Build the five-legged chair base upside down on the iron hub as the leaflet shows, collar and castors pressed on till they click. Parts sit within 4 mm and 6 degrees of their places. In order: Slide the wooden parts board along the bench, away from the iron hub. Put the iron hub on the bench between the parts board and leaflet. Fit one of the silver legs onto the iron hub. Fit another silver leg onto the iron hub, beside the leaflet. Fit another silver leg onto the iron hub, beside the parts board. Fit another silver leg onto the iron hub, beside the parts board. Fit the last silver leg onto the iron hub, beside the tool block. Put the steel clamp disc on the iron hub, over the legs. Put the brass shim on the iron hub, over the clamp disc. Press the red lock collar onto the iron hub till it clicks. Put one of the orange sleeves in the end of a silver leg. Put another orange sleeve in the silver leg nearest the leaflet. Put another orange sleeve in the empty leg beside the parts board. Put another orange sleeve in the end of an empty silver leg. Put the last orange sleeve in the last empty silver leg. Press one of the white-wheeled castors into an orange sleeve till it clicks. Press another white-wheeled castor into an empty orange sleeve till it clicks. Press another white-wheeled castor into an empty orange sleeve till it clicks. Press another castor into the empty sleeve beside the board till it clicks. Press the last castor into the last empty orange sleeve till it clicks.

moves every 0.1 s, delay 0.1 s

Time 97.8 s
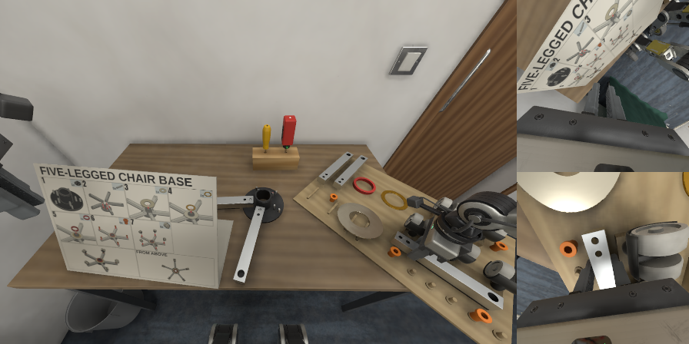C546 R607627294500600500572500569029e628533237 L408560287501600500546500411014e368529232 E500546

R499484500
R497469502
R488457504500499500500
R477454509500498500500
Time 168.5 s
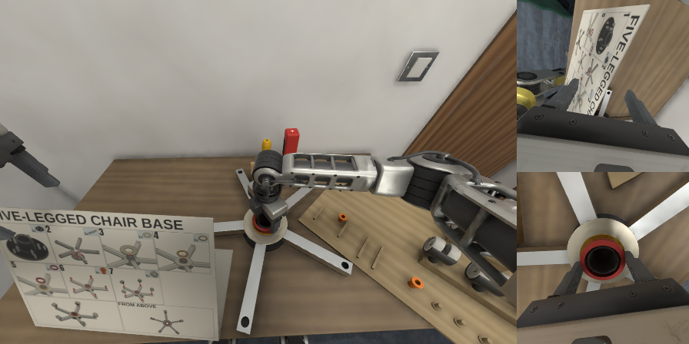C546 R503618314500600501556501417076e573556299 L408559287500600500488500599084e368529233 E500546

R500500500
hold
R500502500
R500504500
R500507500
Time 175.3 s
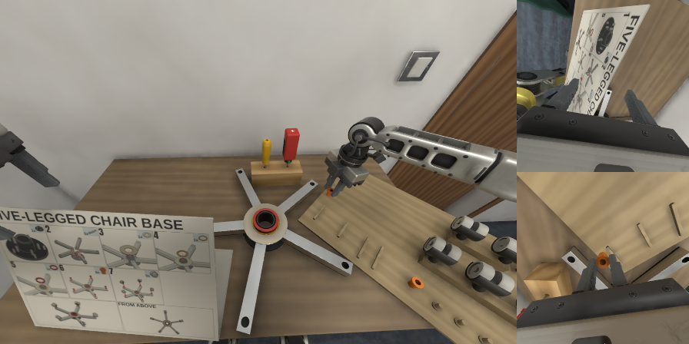C546 R553611342488599496526500403024e602548286 L408559287500600500488500599084e368529233 E500546

R479506539499517506500
R487511525500511504500
R494512512501506502500
hold
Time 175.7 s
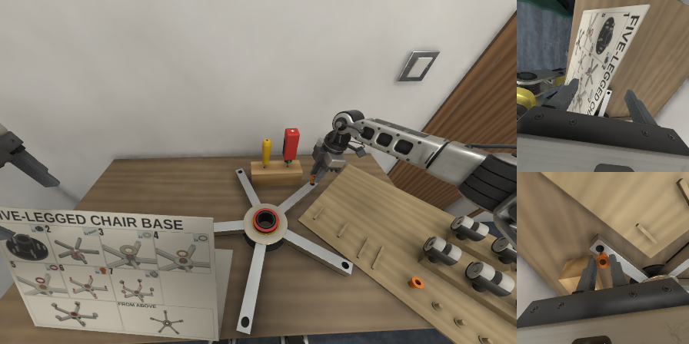C546 R547615353480598498508500400024e593551292 L408559287500600500488500599084e368528233 E500546

R500502501
hold
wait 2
R502504500
R504507500500500499500
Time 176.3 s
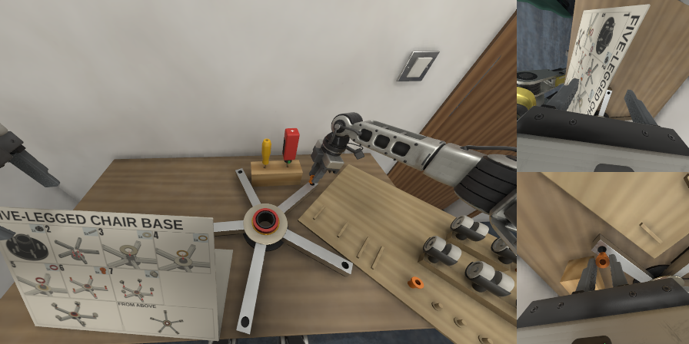C546 R547615354480598499508500400024e593551292 L408559287500600500488500599084e368528233 E500546

R504507500
R503504500
hold
R502501500
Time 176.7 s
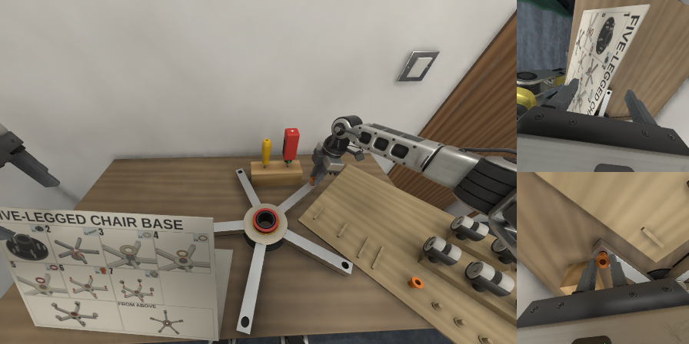C546 R548618354481598499508500400024e593552292 L408559287500600500488500599084e368528233 E500546

R502501500
R502501500500500499500
R501502500500500495500
R499503500501500490500
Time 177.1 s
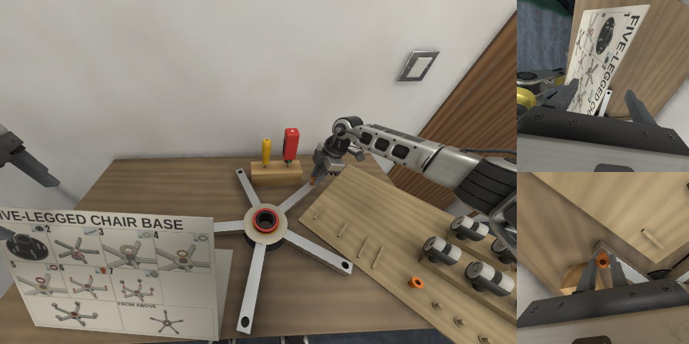C546 R549618354482598499508500400024e592552292 L408559287500600500488500599084e368529233 E500546

R497502500501500487500
R497501500501500488500
R498500500501500492500
hold
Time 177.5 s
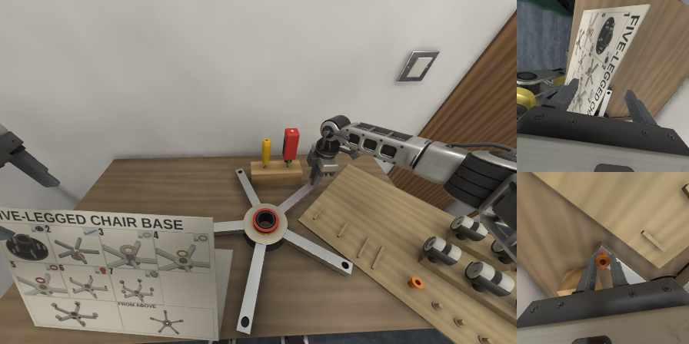C546 R548619354499600500508500400024e588550295 L408559287500600500488500599084e368529233 E500546

hold
hold
R500504500
R500508500
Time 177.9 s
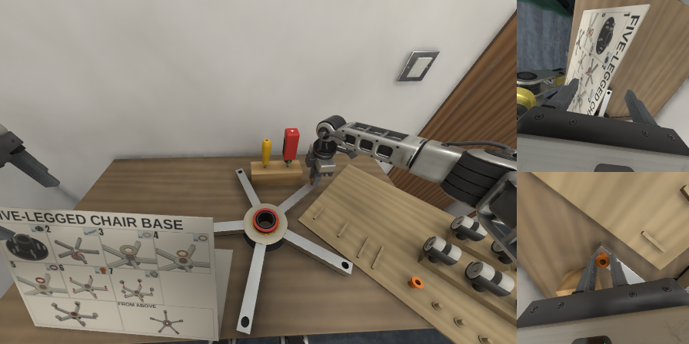C546 R548619354500600500508500400024e588551295 L408559287500600500488500599084e368529233 E500546

R500510500
R500508500
R500505500
hold
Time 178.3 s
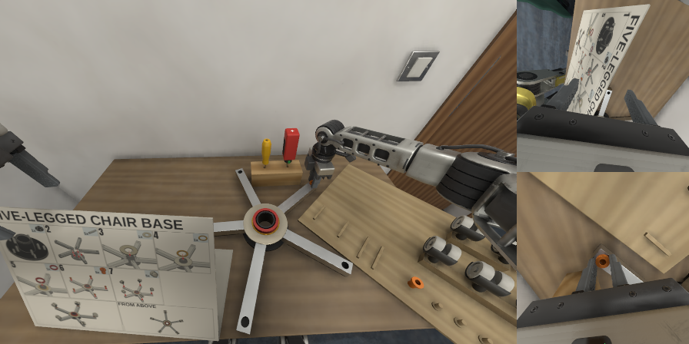C546 R548623354500600500508500400024e587552295 L408559287500600500488500599084e368529233 E500546

hold
R500501500500500500513
hold
hold
hold
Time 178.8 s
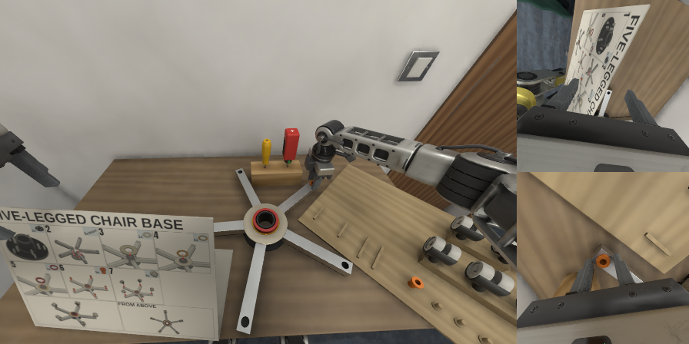C546 R548623354500600500508500400037e587552295 L408559287500600500488500599084e368529233 E500546

R500499499
R501487499
R505474497500501501500e511486499
R519467489500503501500e525481491
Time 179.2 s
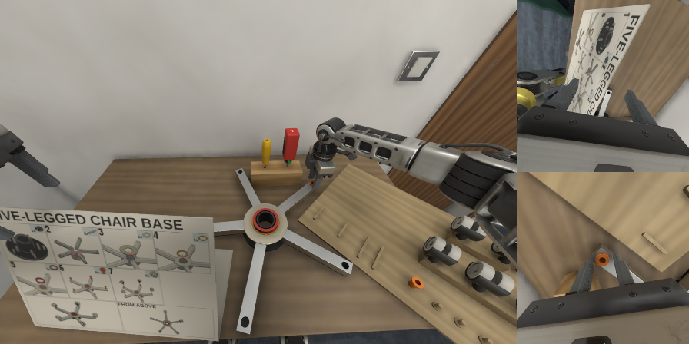C546 R549617353500600500507500400037e589549295 L408559287500600500488500599084e368528233 E500546

R535469480499505500500
R546478475499507500500
R550487471500509500500
R552494470500509500500
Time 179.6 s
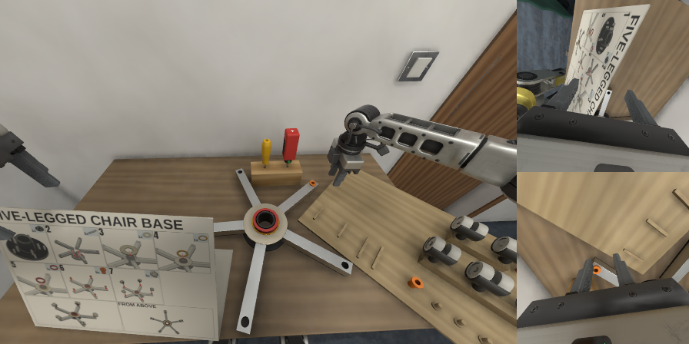C546 R566607343500600500497500400037e606543283 L408559287500600500488500599084e368529233 E500546

R552497470499508500500
R552499470499508500500
R552499470500509500500
R553498470500509500500
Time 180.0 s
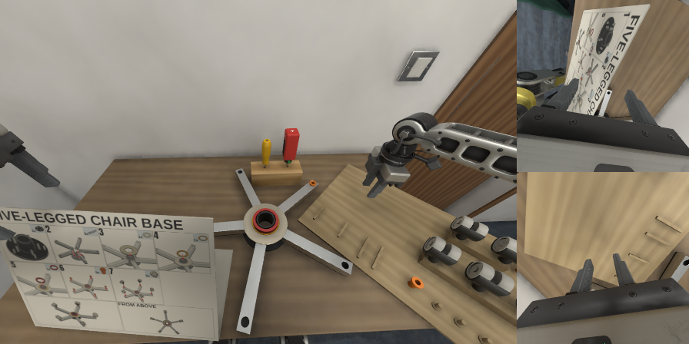C546 R589606330500600500484500401037e619540265 L408559287500600500488500599084e368529233 E500546

R553498470500508500500
R552499470499508500500
R552499470499508500500
R552498470500509500500
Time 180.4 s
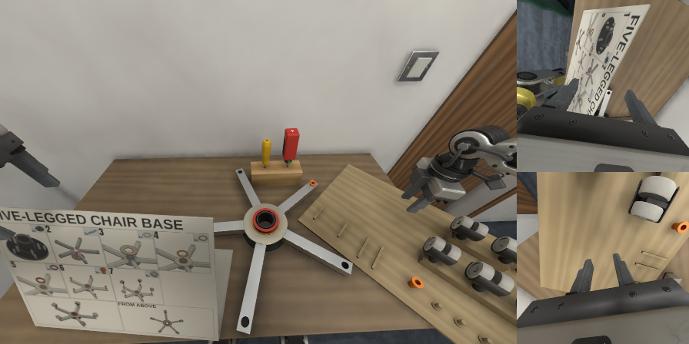C546 R612606317499600500472499404037e626535248 L408559287500600500488500599084e368529233 E500546

R552498470500509500500
R552498470500508500500
R553498470500508499500
R553498470499509499500
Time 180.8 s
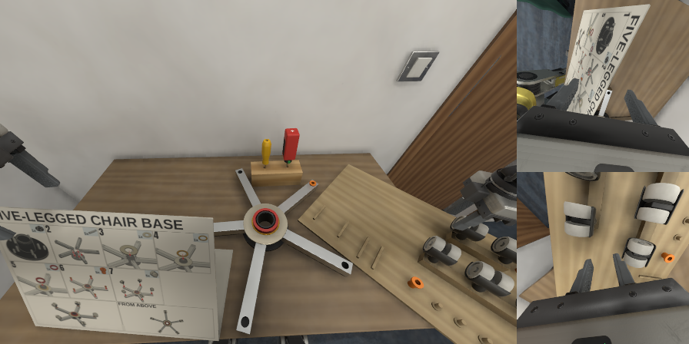C546 R634605304500600500460500408037e628530235 L408559287500600500488500599084e368529233 E500546

R552499470499509500500
R552499470500508500500
R552498470500508499500
R548498472500508499500e501500494
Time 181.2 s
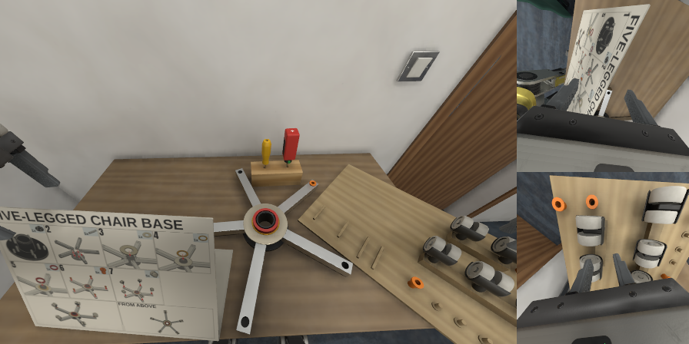C546 R657604291500600500449500414037e628527229 L408559287500600500488500599084e368529233 E500546

R541499476500507500500e501504497
R528499484500504500500
R516499491500502500500
R510500494500502499500
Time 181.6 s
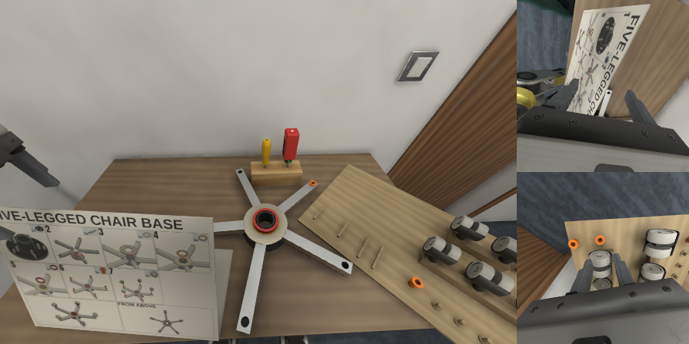C546 R670603283499600500443500418037e628528229 L408559287500600500488500599084e368529233 E500546

R509500495
R506500496
R502500499
hold
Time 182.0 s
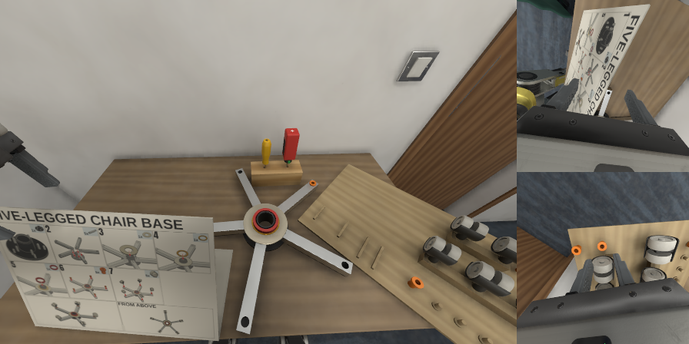C546 R673603282500600500442500419037e628528229 L408559287500600500488500599084e368528233 E500546

hold
hold
R500511501500501500503
R501522502
R501528502
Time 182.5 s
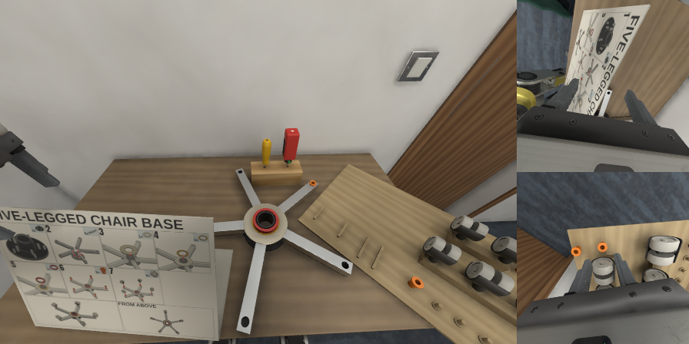C546 R673608282500600500441500419040e628529231 L408559287500600500488500599084e368528233 E500546

R500529501
R500528499
R500526499500500500500
R500521500
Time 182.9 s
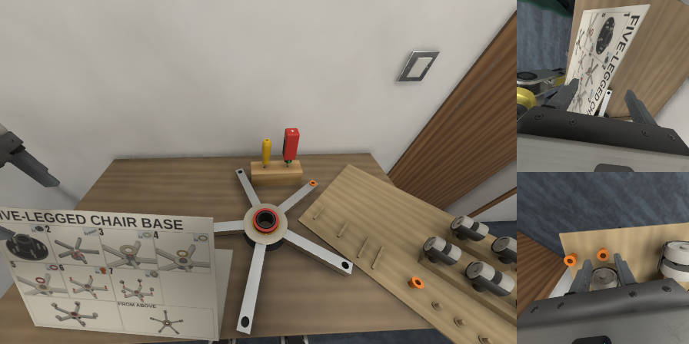C546 R673620282500600500441500419040e628532237 L408559287500600500488500599084e368529233 E500546

R500515500
R500508500
hold
hold
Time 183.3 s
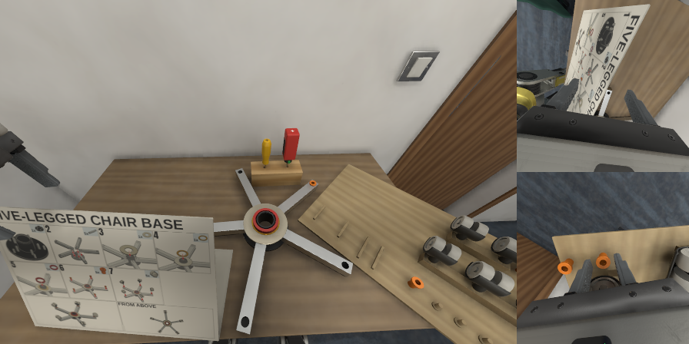C546 R673624282500600500441500419040e627534239 L408559287500600500488500599084e368528233 E500546

hold
hold
R500500500500500500460
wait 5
R500498500
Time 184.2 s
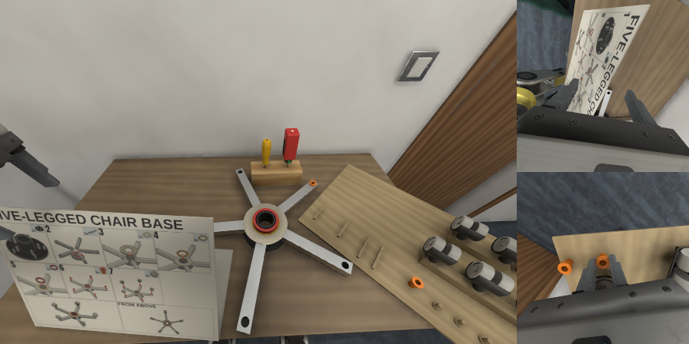C546 R673624282500600500441500419023e627534239 L408559287500600500488500599084e368528233 E500546

R500487500
R500473500
R500459500
R498449501500500501500
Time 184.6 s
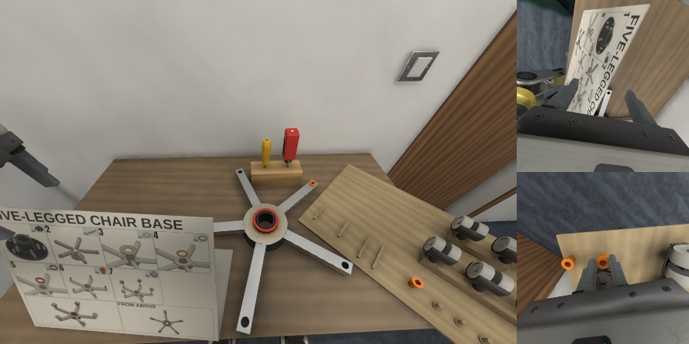C546 R673616282500600500441500419023e628530233 L408559287500600500488500599084e368528233 E500546

R492447502500499501500
R483452505500497501500
R466465509500493501500
R452480513500491502500e498496483
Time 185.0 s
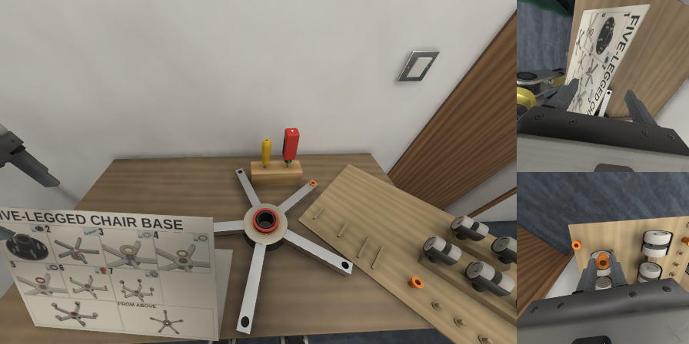C546 R668595284500600500444500417023e627525225 L408559287500600500488500599084e368529233 E500546

R444490515501490502500
R442495516501490502500
R441497516500489502500
R442498516500489503500
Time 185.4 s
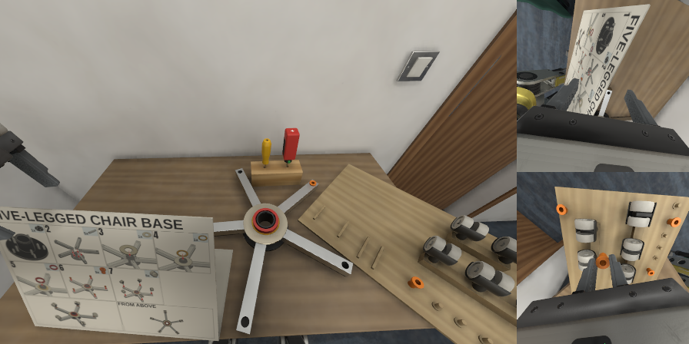C546 R644590290498600501457500410023e627524221 L408558287500600500488500599084e368528233 E500546

R441498516501489503500
R441498516501490503500
R442498516500490502500
R443498515500490502500
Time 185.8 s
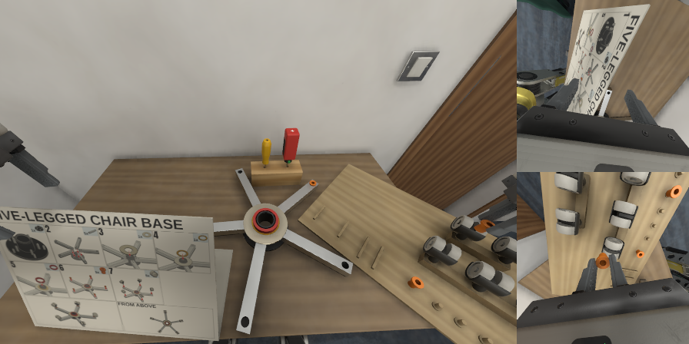C546 R619589297495600502471500404023e627526226 L408558287500600500488500599084e368528233 E500546

R443497515500489502500
R442497515500489503500
R442497516501490503500
R443497515500490502500
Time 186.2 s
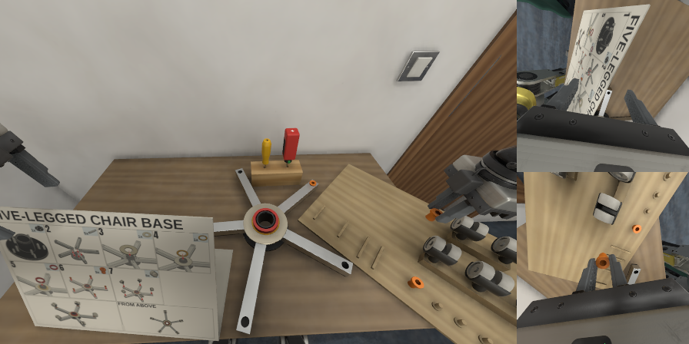C546 R594588304492600501487499401023e628530239 L408558287500600500488500599084e368528233 E500546

R443497515500489502500e493510545
R443497515500489502500
R443496515501490502500
R443497515500490502500
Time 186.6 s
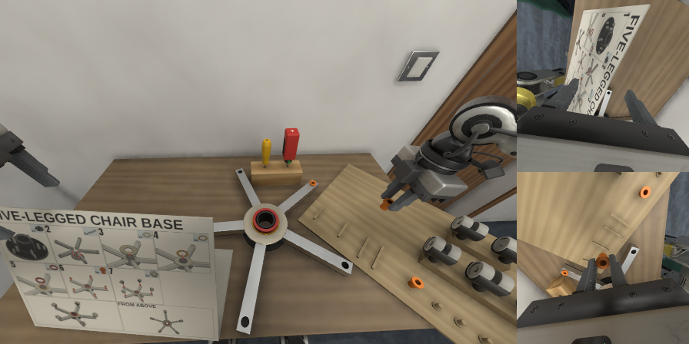C546 R569587310490599499503500400023e623535260 L408559287500600500488500599084e368528233 E500546

R443497515500490502500
R443497515500490502500
R443497515500490502500
R444497515500490502500
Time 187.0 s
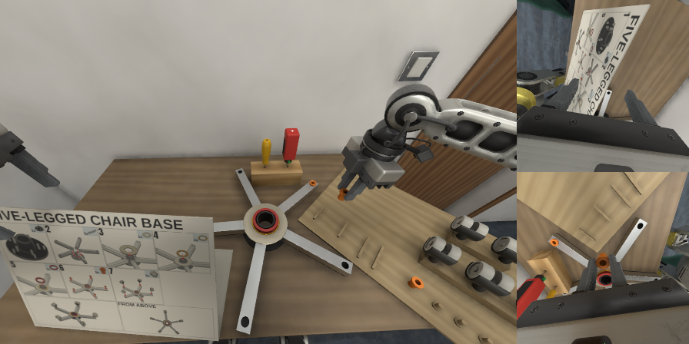C546 R545585316487599497518499402023e609539281 L408559287500600500488500599084e368529233 E500546

R444497515500489502500e459502539
R443497515500489502500e456499536
R443496515500490502500
R443496514500490502500
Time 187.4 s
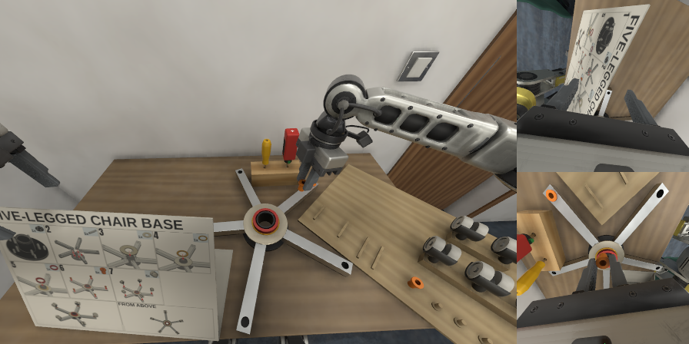C546 R520584323486599494533499406023e590539297 L408558287500600500488500599084e368529233 E500546

R443497514500490502500
R444497515500490502500
R447497514500490502500
R453497513500492502500
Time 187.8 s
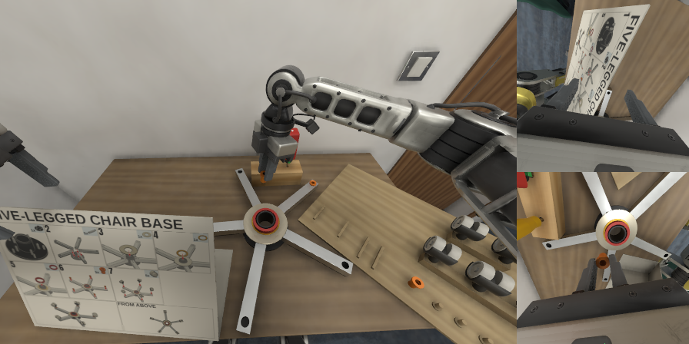C546 R496582329485598491547499412023e567538305 L408558287500600500488500599084e368528233 E500546

R467498509500494502500
R482499505
R489499504501498501500
R490499504500498500500
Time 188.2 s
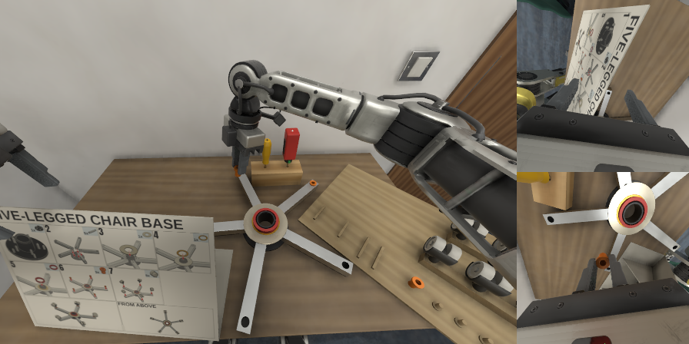C546 R483582332484598490554500416023e556537307 L408558287500600500488500599084e368528233 E500546

R490500503500498500500
R490500503
R494499502500499501500
hold
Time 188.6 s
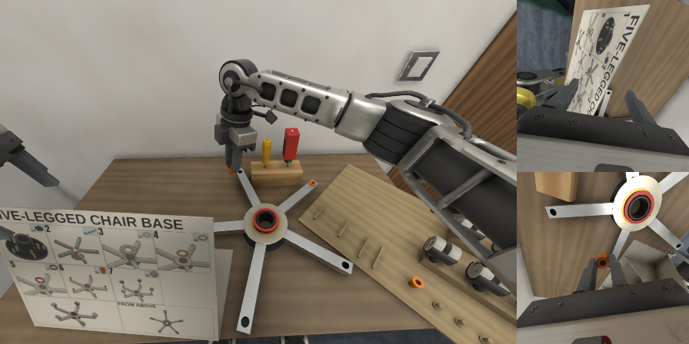C546 R479581333484598489556500417023e551536307 L408558287500600500488500599084e368528233 E500546

R500500500500500500500
hold
B500500501
B498500509
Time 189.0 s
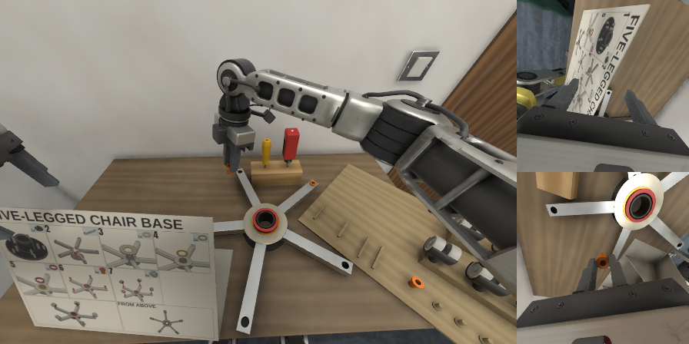C546 R479581334484598489556500417023e551537307 L408558287500600500488500599084e368528233 E500546

B494500524
L499500499 B490500542
B486499555
R499500499 L499500498 B484499563
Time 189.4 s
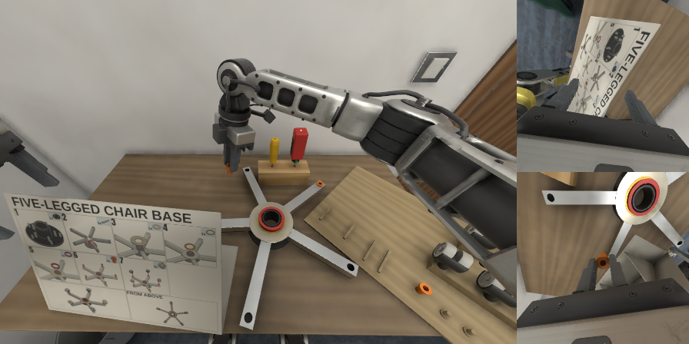C546 R479581333484598489556500417023e549536307 L408558287500600500488500599084e367528229 E500546

B483499566
R499500500 B484499564
B486499557
B489500545
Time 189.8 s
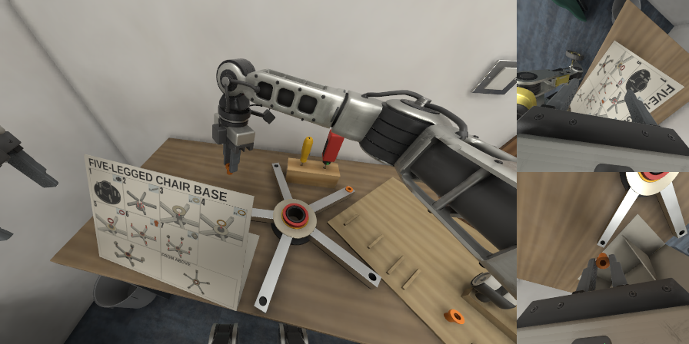C546 R478581333484598489556500417023e549536307 L408558287500600500488500599084e368529229 E500546

L501500501 B493500530
R501500500
R502500501 L501500502
hold
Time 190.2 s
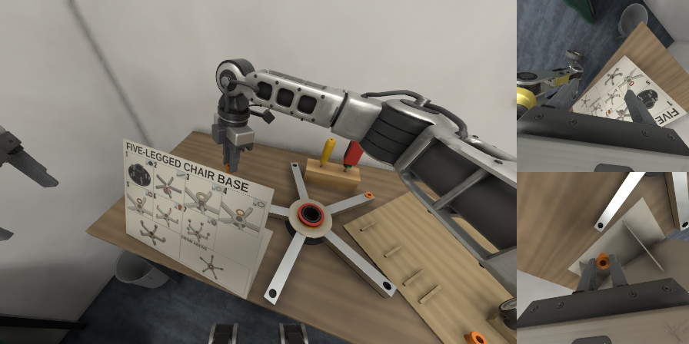C546 R479581333484598489556500417023e551536307 L408558287500600500488500599084e368529233 E500546

hold
R500500499
L500500500
hold
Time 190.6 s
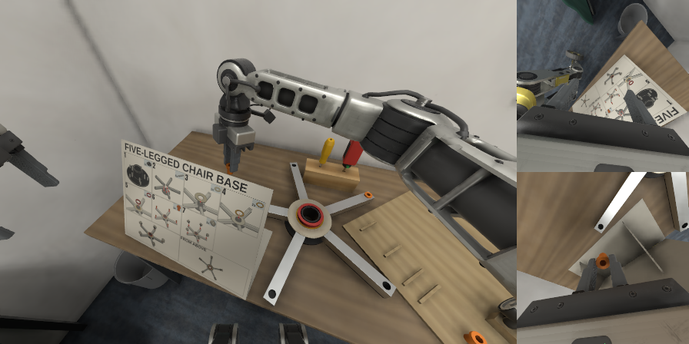C546 R479581333484598489556500417023e551537307 L408558287500600500488500599084e368528233 E500546

hold
hold
R500513500
R500527500
R501542500
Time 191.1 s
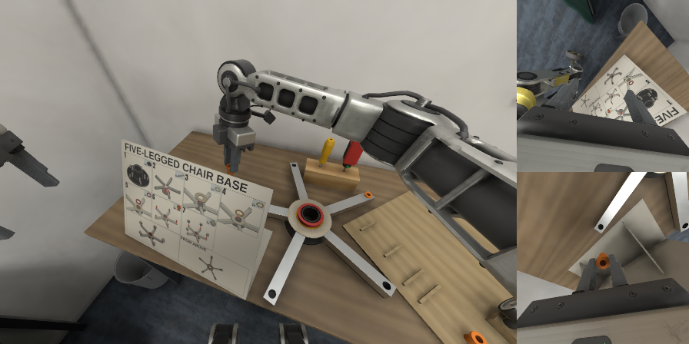C546 R479585333484598489556500417023e551539307 L408558287500600500488500599084e368528233 E500546

R501550501
R501553501
R501548500
R501537500
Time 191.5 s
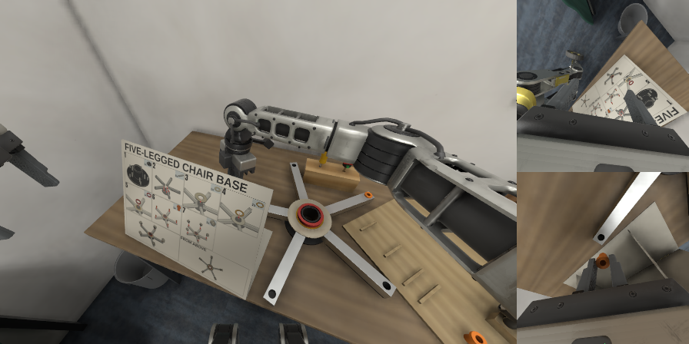C546 R479606334484598489556500417023e551550304 L408558287500600500488500599084e368528233 E500546

R500525500
R500512500
hold
hold
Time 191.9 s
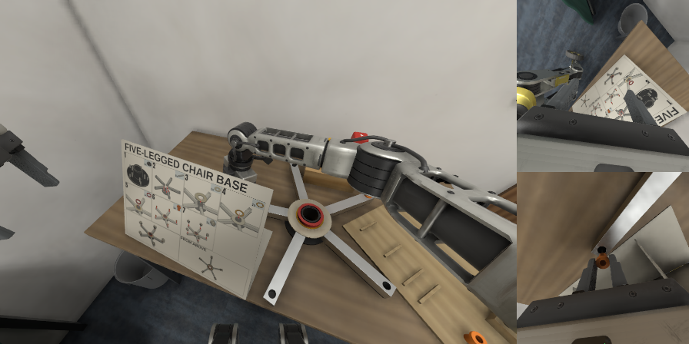C546 R479615334484598489556500417023e550553303 L408558287500600500488500599084e368528233 E500546

hold
hold
R502503501500500499500
R504506503
R504506502
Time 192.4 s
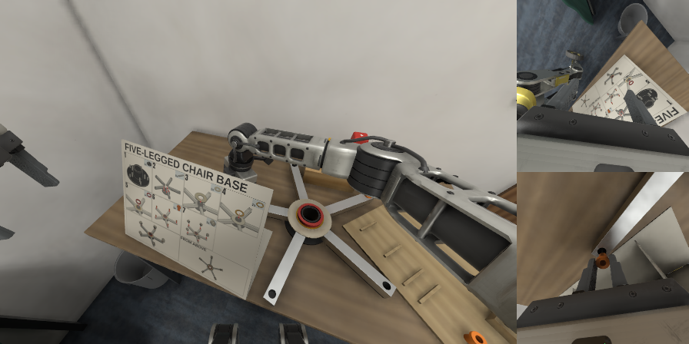C546 R480616334485598489556500417023e550553303 L408558287500600500488500599084e368528233 E500546

R502504502
R502502501
R502501501
R502501501
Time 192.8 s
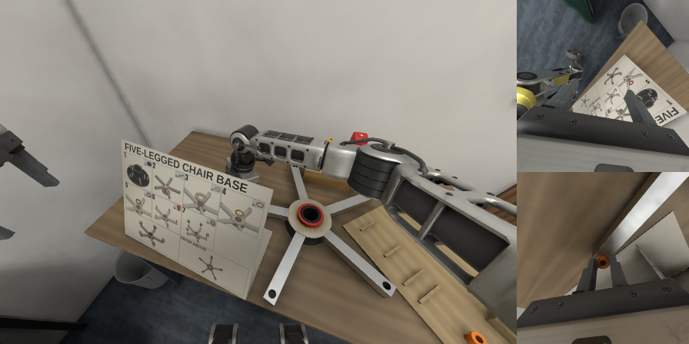C546 R481618335485598489556500417023e551554303 L408558287500600500488500599084e368528233 E500546

R501501501501500499500
R500502501503500496500
R499502499505500492500
R498502498507500489500
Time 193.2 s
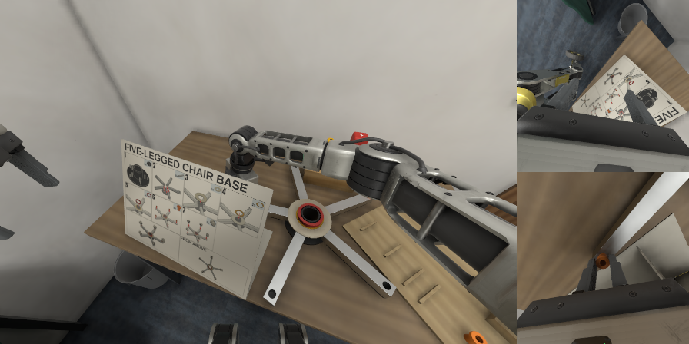C546 R481618335490599493556500417023e548553303 L408558287500600500488500599084e368528233 E500546

R498501498508500489500
R498501499
R499500500502500498500
hold
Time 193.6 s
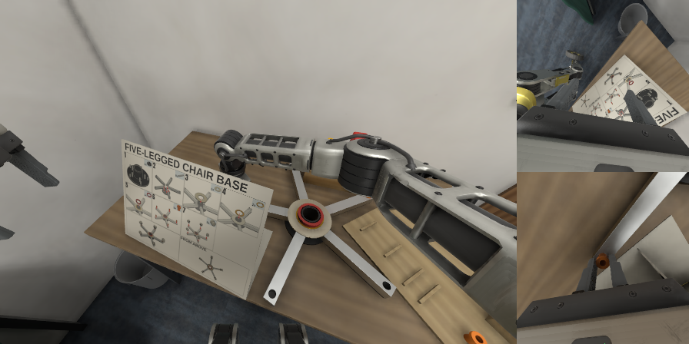C546 R481619334500600501556500417023e544551303 L408558287500600500488500599084e368528233 E500546

hold
R500504500
R500508500499500500500
R500509500
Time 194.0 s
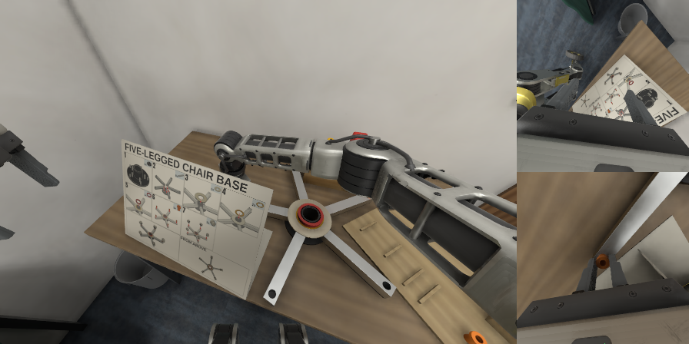C546 R481620334501600500556500417023e544552303 L408558287500600500488500599084e368528233 E500546

R499508499
hold
R500502500
hold
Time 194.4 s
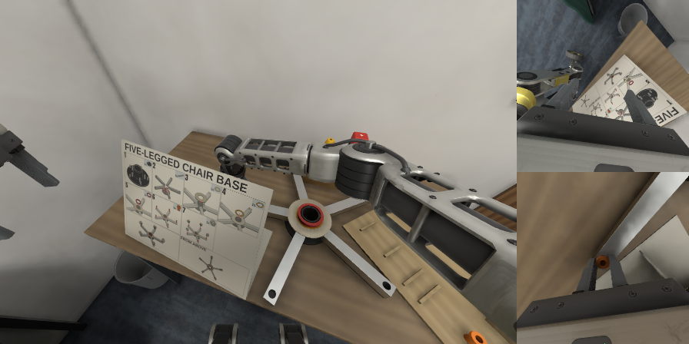C546 R480622334500600500556500417023e543553303 L408558287500600500488500599084e368528233 E500546

hold
R500501500500500500514
hold
hold
hold
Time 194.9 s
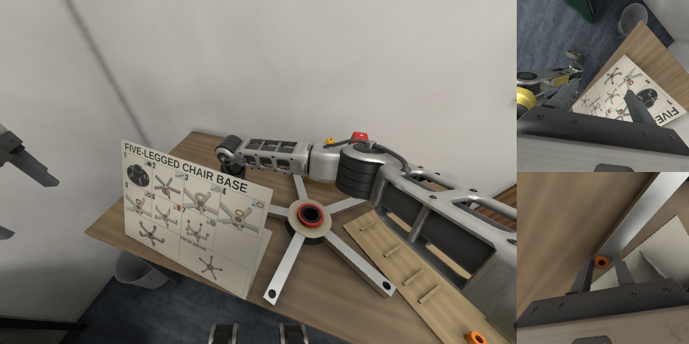C546 R480622334500600500556500417037e543553303 L408558287500600500488500599084e368528233 E500546

R501494500
R504483500
R515474501
R532472502
R545476503
